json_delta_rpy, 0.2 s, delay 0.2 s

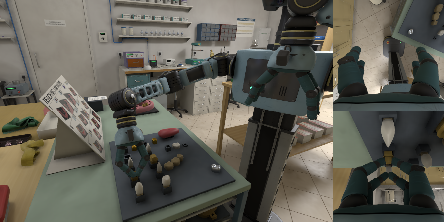R 658 -154 64, 19 49 -85, -93 37 0, 10, tips 18 -13 131, 19 13 131, -19 6 128, -19 -7 128. L 398 106 280, 0 0 -100, 0 -100 0, 112, tips 19 66 131, 19 -66 131, -19 -66 131, -19 66 131. Base. Camera 868 197 418, -64 -67 -37, -72 69 0

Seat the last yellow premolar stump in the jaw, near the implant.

{"right": {"position": {"x": 0.0, "y": -0.4, "z": 23.8}, "grip": 0.00}}
